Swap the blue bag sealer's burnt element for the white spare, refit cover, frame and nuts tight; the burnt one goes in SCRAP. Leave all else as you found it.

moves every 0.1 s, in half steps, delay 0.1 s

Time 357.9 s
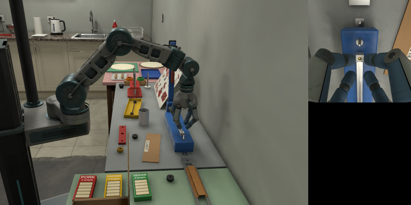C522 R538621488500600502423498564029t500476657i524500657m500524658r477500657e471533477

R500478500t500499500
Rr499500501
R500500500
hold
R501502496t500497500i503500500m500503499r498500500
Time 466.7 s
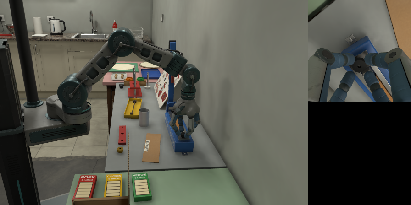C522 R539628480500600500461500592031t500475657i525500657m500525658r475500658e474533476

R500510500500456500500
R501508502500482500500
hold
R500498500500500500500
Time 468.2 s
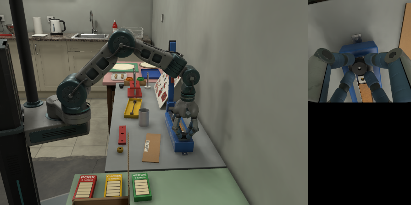C522 R539630480500600500436500576031t500475657i525500657m500525658r475500658e474534475

R499500498500544500500t500505500i496500500m500494500r505500500
R500502500500568500500t500499500i494500500m500499500r501500500
R500502500500590500500t500505498i492500497m500491496r508500497
R500502500500606500500t500510495i486500493m500484492r515500493
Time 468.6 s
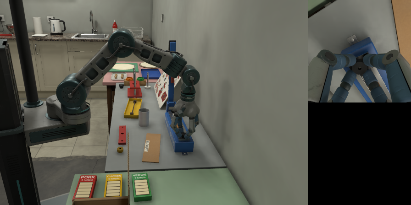C522 R539629480500600500469500595025t500477658i522500658m500522659r478500658e474534475

R500500500500612500500t500514493i481500489m500478488r521500489
R500500500500612500500e501498502
R500498500500612500500m500480489
R500498500500612500500
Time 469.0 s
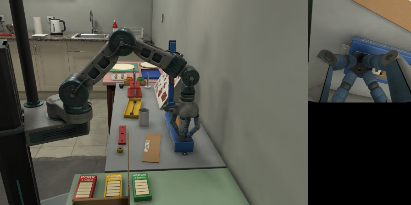C522 R539630480500600500548500588021t500480657i520500657m500520657r479500657e474533476

R500498500500612500500
R500498500500612500500
R500498500501614502500
R500498500500614500500e502498501
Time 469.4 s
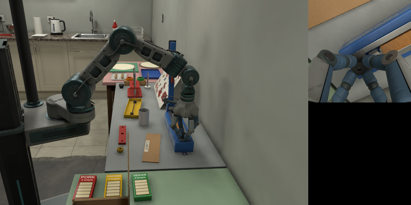C522 R539630480500600500597500523021t500480657i520500657m500520657r479500657e475532478

R500498500500612500500
R500498500502612499500
R500498500500612500500
R500498500500608500500
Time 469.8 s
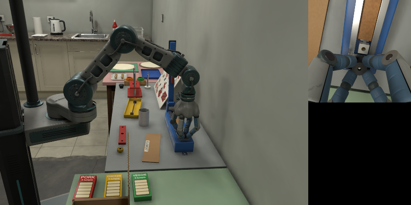C522 R539630480500600500583500444021t500480657i520500657m500520657r479500657e475531478

R500498500500590500500
R498498501500568500500
R498498501500558500500e498500499
R498498501500554500500
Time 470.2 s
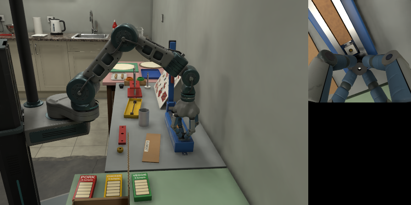C522 R539630480500600500536500407021t500480657i520500657m500520657r479500657e476530480

R498498501500540500500
R500500500500494500500
hold
hold
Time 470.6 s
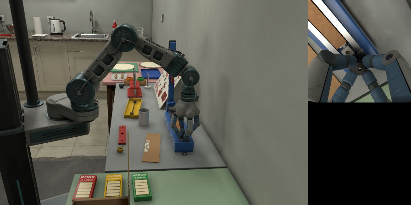C522 R539630480500600500525500403021t500480657i520500657m500520657r480500657e476530480

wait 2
R500498500t500509496i485500493m499484492r516500492
R500496500t500503498i494500497m500494497r506500497
R500492500t500499500i501500500m500501500r499500500
R500482500t500497500i503500500m500503500r497500500
R500462500t500496500i504500500m500504500r495500500
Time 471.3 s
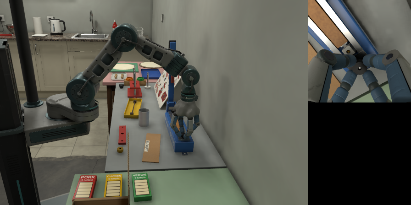C522 R539629479500600500525500403025t500478657i522500658m500522658r478500658e476530480

R496444499499500496500t500485500i515500499m500516499r484500499
R484430496496500485500t500484501i516500500m500516500r484500500
R471422492492500471500i513500500
R461430488489500460500
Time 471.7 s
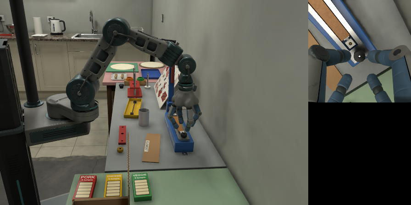C522 R537616479508600498525496403053t500464657i535500657m500536657r464500657e468525480

R459446487487500454500
R458454485486500452500
R458454485486500452500
R458456485487500454500
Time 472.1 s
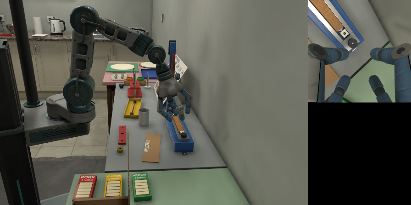C522 R530604475542590489520479404059t500461658i539500657m500539658r461500657e441515478

R461460486487500456500e402502461
R470470490490500465500e430504460
R479480491493500477500e460504470
R491490498497500488500
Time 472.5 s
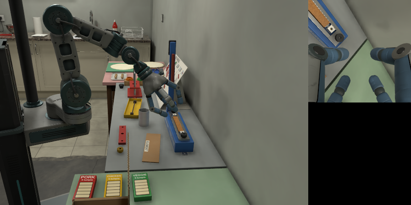C522 R523596472566573482512466407059t500461658i539500657m500539658r461500657e420515471

hold
hold
hold
hold
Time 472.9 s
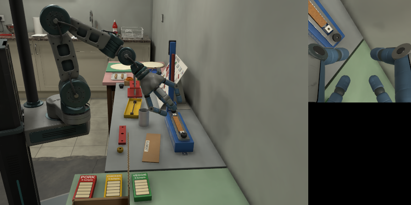C522 R522595472569570481511465407059t500461658i539500657m500539658r461500657e417515468

hold
hold
hold
hold
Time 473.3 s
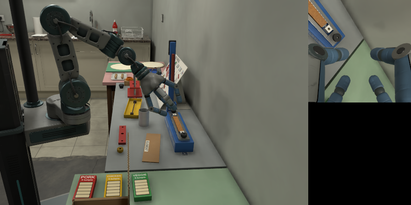C522 R522595472568571481511465407059t500461658i539500657m500539658r461500657e417515469

hold
hold
hold
hold
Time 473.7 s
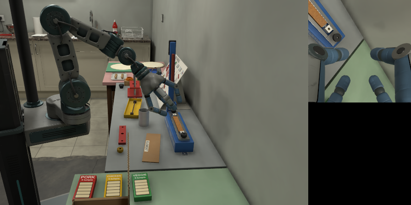C522 R522595472568571481511465407059t500461658i539500657m500539658r461500657e417515469

done
